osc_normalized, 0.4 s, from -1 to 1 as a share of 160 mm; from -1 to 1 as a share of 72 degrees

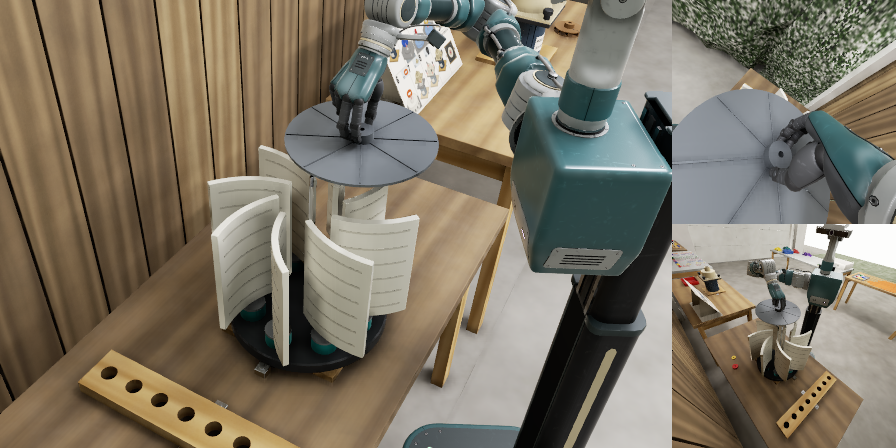R 359 -200 1127, -1 -1 -100, 54 84 -1, 33, tips 15 20 124, 24 68 125, 6 67 125, -10 42 56, -22 42 51. Base. Camera 416 863 1801, -2 -76 -64, -100 -1 4

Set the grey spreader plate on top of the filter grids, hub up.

[0.401, 0.309, -0.008, 0.003, 0.000, -0.092, 0.63, 0.000, 0.000, 0.000, 0.000, 0.000, 0.000, 0.000, 0.000, 0.000, 0.000, 0.000, 0.000, 0.000, 0.000, 0.000, 0.000, 0.000, 0.000]
